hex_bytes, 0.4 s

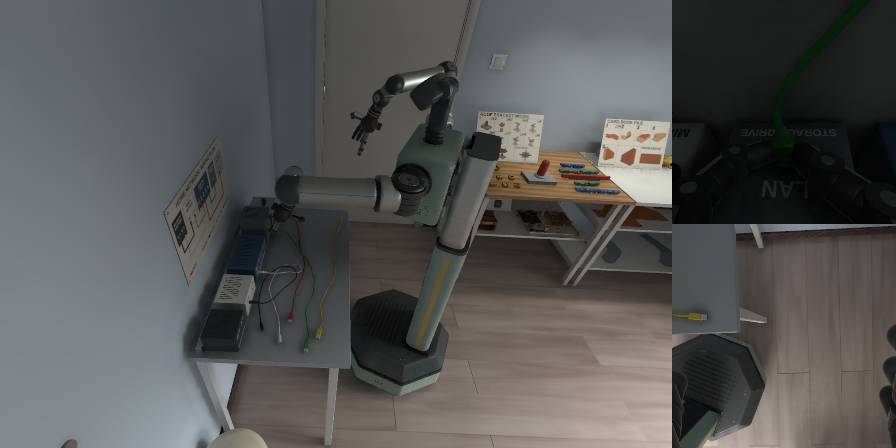R 143 706 1474, -33 95 0, -1 0 100, 126, tips 0 -75 145, 23 74 147, 0 74 147, -23 74 147. L -227 965 1145, -43 90 8, -16 2 -99, 7, tips 0 13 143, 23 -78 145, 0 -12 146, -23 -78 145. Base. Camera 1016, 3 63 78, 100 -5 0

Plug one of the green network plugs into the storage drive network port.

80080480280080080000080080080080080080080080080080080080079280B83782380A819FFF8008008008008008008008008008008008007FC7FF801
